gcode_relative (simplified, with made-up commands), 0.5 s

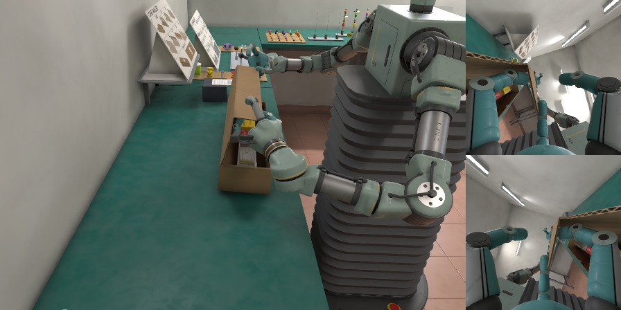R 501 -210 1047, 39 89 23, -17 32 -93, 54, tips 0 -36 137, 31 14 136, -30 20 137. L 499 225 1047, 40 -89 23, 16 32 93, 54, tips 0 36 137, 30 -15 136, -30 -20 136. Base. Camera 517 1128 1436, 2 -86 -50, -100 -4 2

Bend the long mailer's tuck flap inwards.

T1 G91 G1 X36.0 Y-6.5 Z12.2 A-0.2 B35.7 C-0.5 S54.5
T1 M100 (index) 0.9 3.7 0.4
T1 M100 (middle) -1.4 -2.6 -0.4
T2 G91 G1 X35.6 Y6.7 Z12.8 A0.1 B35.6 C0.0 S52.8
T2 M100 (index) 0.8 -3.1 -0.6
T2 M100 (middle) -1.4 2.9 0.6
